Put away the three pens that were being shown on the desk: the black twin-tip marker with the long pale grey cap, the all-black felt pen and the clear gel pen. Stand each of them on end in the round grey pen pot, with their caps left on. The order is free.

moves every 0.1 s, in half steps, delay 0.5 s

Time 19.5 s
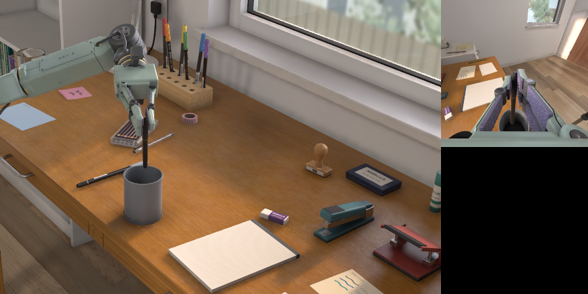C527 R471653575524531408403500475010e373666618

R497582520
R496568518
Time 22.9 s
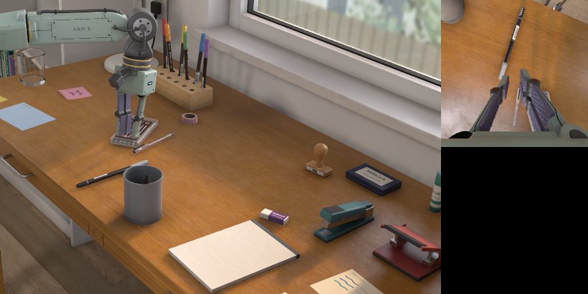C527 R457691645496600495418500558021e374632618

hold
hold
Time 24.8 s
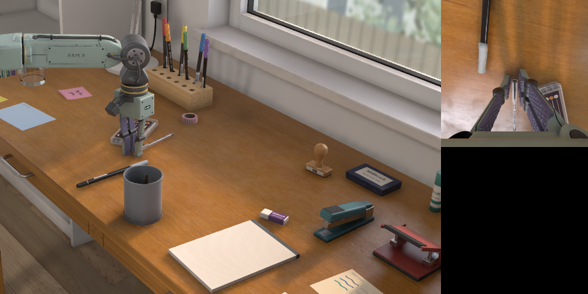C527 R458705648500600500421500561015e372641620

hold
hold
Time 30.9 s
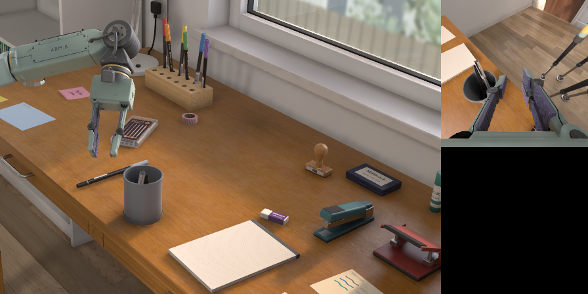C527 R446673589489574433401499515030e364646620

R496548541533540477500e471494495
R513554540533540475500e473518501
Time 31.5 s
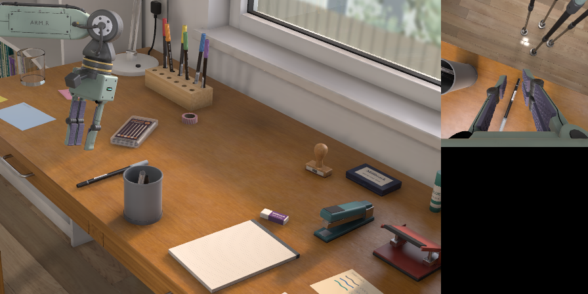C527 R435682606485597480420500560030e353625616

R503522500e500518503
Re498506501
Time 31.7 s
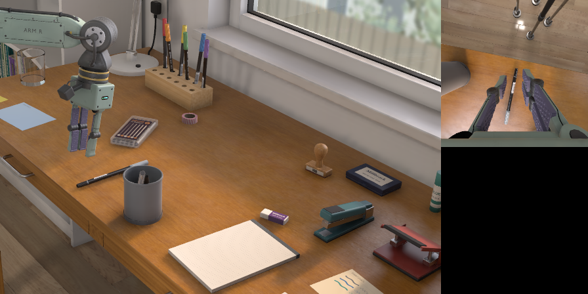C527 R437689611493600493429500570030e351627616

R500502500
hold
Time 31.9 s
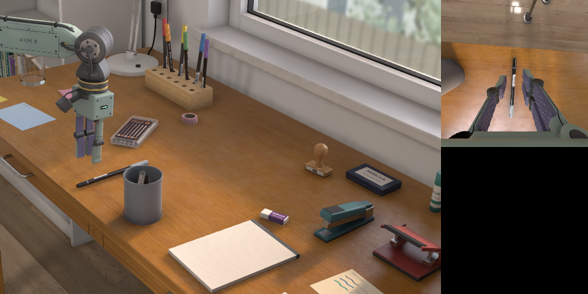C527 R439692612498600498434500575030e350631617

hold
R500518500500498500500
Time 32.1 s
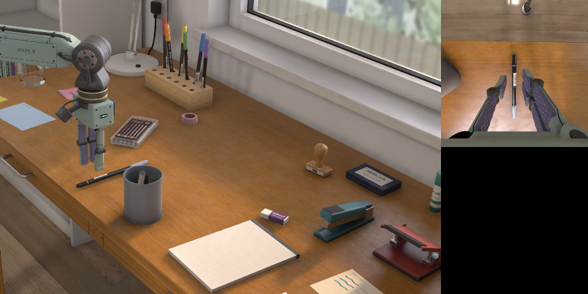C527 R440696613500600500436500577030e350634617

R499536498
R499540498
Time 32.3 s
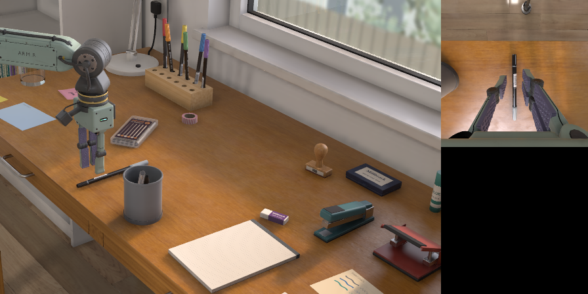C527 R439696612500600500436500577030e350634617

R500528500
R500516500
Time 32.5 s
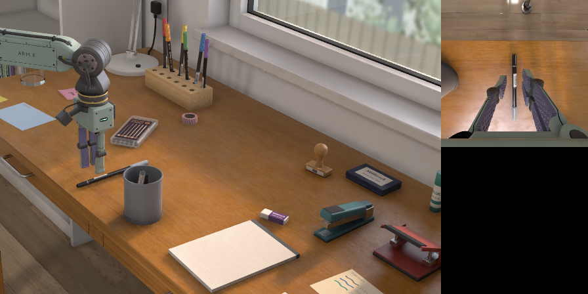C527 R440697612500600500436500577030e350634617

R500510500500500500485
R500506500
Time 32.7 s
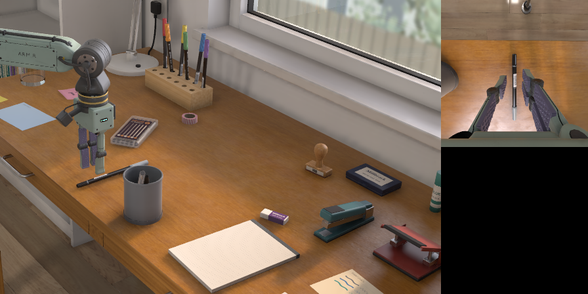C527 R439699612500600500435500576030e350636618

hold
hold
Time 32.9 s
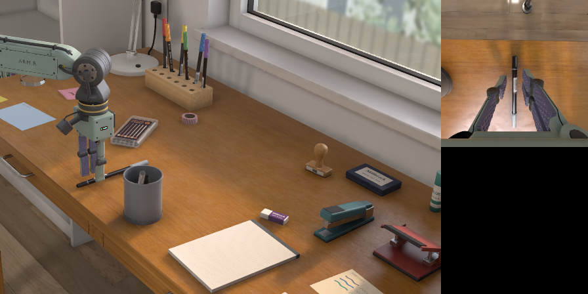C527 R439704612499600500435500576030e350638618

R500502500500500500484
hold
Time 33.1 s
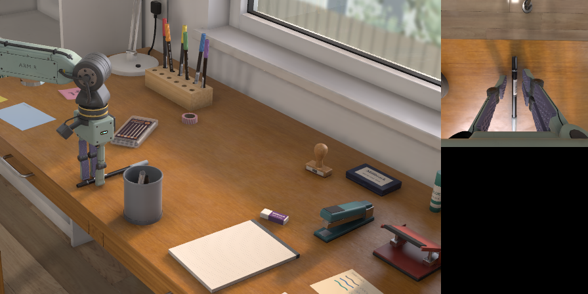C527 R439705612499600500435500576030e350639618

hold
hold
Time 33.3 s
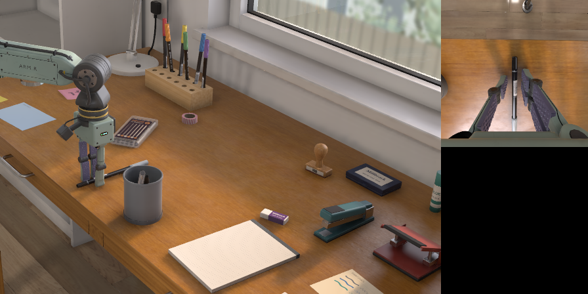C527 R439705612500600500435500576016e350639618

hold
hold
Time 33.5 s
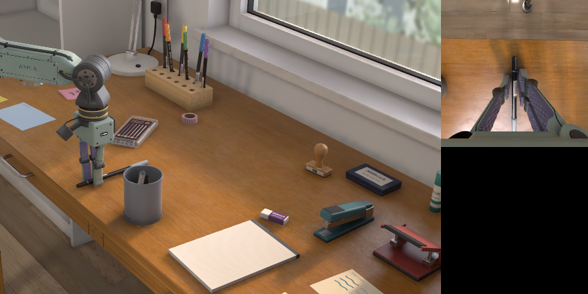C527 R439705612500600500435500576014e350639618

hold
hold
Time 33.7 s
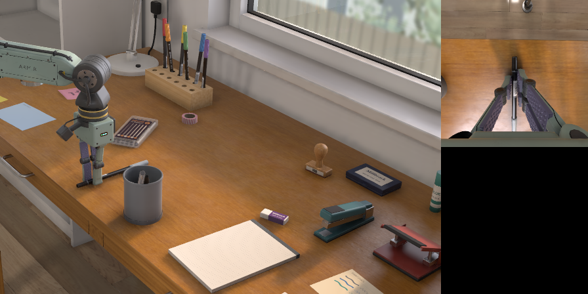C527 R439705612500600500435500576010e350639618

R503482498498498501500
R505462494497494502500e512474499
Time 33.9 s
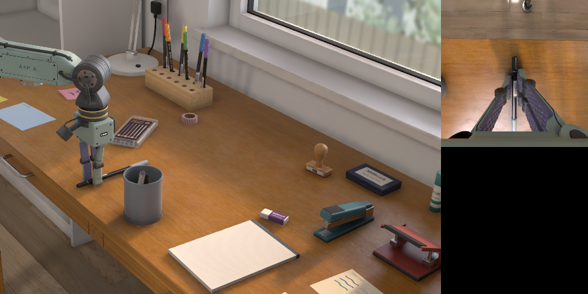C527 R439705612500600500435500576009e350639618

R509440486487482512500e536462501
R515426476477470523500e560464502
R524418469469464529500e572470503
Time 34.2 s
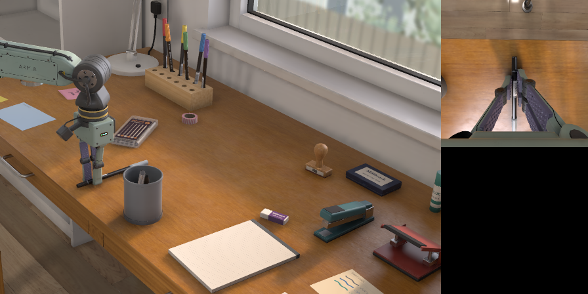C527 R439705612500600500435500576009e350639618

R529418463466462528500e573476500
R531420459462462526500e566480498
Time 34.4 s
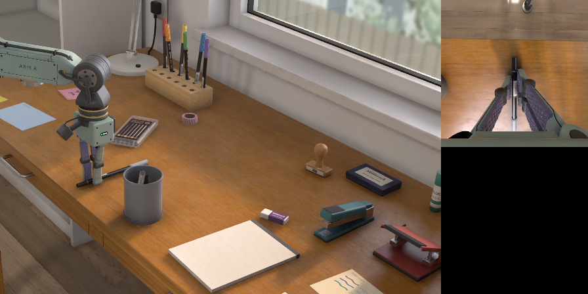C527 R440701612499600499434500575009e351636618

R533422455460460523500
R533426455459462519500
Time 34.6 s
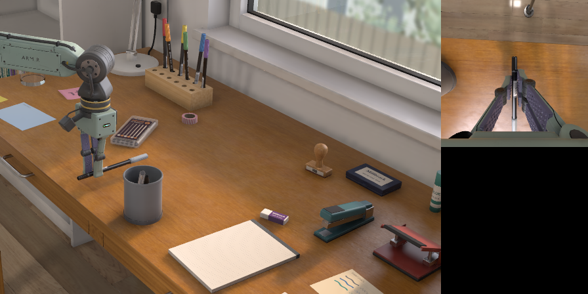C527 R441695610494600493428501570009e356632618

R535426453458462517500
R539426453455460514500
